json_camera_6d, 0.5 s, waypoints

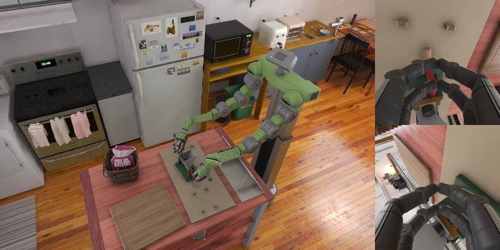R -83 206 2026, -33 91 -24, 50 39 77, 0, tips 18 -7 146, 18 6 146, -18 8 146, -18 -5 146. L 72 375 1832, -34 61 71, -83 16 -53, 0, tips 18 5 146, 18 -8 146, -18 -7 146, -18 6 146. Base. Camera 1666, 1 -72 -69
{"right": {"position": [-0.083, 0.206, 2.026], "rotation": [-0.799, -0.138, 0.585, 0.501, 0.385, 0.775], "gripper": 0.000, "thumb": [0.018, -0.007, 0.146], "index": [0.018, 0.006, 0.146], "middle": [-0.018, 0.008, 0.146], "ring": [-0.018, -0.005, 0.146]}, "left": {"position": [0.072, 0.375, 1.832], "rotation": [0.438, 0.773, -0.458, -0.833, 0.157, -0.531], "gripper": 0.000, "thumb": [0.018, 0.005, 0.146], "index": [0.018, -0.008, 0.146], "middle": [-0.018, -0.007, 0.146], "ring": [-0.018, 0.006, 0.146]}, "base": [0.000, 0.000, 0.000]}

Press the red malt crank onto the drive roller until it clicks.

{"right": {"position": [-0.083, 0.221, 2.041], "rotation": [-0.798, -0.141, 0.586, 0.501, 0.386, 0.775], "gripper": 0.000, "thumb": [0.018, -0.004, 0.145], "index": [0.018, 0.003, 0.145], "middle": [-0.018, 0.005, 0.144], "ring": [-0.018, -0.001, 0.145]}, "left": {"position": [0.072, 0.374, 1.832], "rotation": [0.438, 0.773, -0.458, -0.833, 0.157, -0.531], "gripper": 0.000, "thumb": [0.018, 0.003, 0.144], "index": [0.018, -0.005, 0.145], "middle": [-0.018, -0.003, 0.144], "ring": [-0.018, 0.003, 0.144]}, "base": [0.000, 0.000, 0.000]}
